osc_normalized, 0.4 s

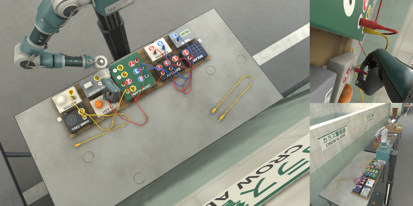R 332 -235 61, 57 -68 -46, 76 65 -1, 1, tips 18 34 106, 19 55 108, 7 45 62, -10 43 55, -22 42 51. Base. Camera 692 -163 1187, -20 12 -97, 51 86 0

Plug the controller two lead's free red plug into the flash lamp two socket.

[-0.010, 0.005, -0.033, -0.036, 0.017, 0.011, 1.00, 0.011, 0.047, -0.027, 0.016, -0.046, -0.040, 0.000, 0.000, 0.000, 0.000, 0.000, 0.000, 0.000, 0.000, 0.000, 0.000, 0.000, 0.000]
